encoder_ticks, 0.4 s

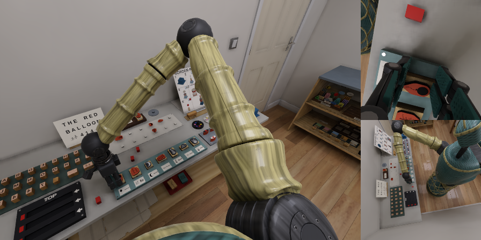R joints 116 28 47 124 95 53 1, 574 -59 42, 0 0 -100, 99 -11 0, 42. Torso joints 628. Base. Head -40 40. Camera 116 -55 682, 59 -49 -65, -64 -77 0
3373,2363,2582,3454,3134,2651,2064,42,628,0,0,2048,1594,2505

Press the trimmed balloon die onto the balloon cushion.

3374,2365,2581,3455,3133,2651,2063,57,628,0,0,2048,1594,2505
